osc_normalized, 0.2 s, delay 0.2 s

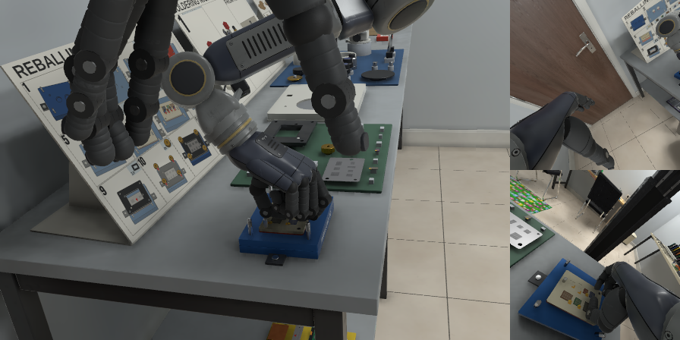R 431 -74 29, -3 0 -100, -100 4 3, 6, tips 18 32 106, 18 62 108, 6 44 73, -10 40 64, -22 40 57. L 362 290 302, 0 0 -100, -100 0 0, 96, tips 15 12 123, 21 -106 124, 4 -106 125, -13 -107 122, -28 -104 102. Base. Camera 272 521 390, 30 -86 -41, -95 -29 -9

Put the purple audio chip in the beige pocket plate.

[-0.007, -0.033, 0.103, 0.000, 0.001, -0.104, 0.94, 0.000, 0.008, 0.000, 0.000, 0.000, 0.000, 0.000, 0.000, 0.000, 0.000, 0.000, 0.000, 0.000, 0.000, 0.000, 0.000, 0.000, 0.000, 0.000, 0.000, 0.000, -1.00, 0.000, 0.000, 0.000, 0.000, 0.000, 0.000, 0.000, 0.000, 0.000, 0.000, 0.000, 0.000, 0.000, 0.000, 0.000, 0.000, 0.000, 0.000]
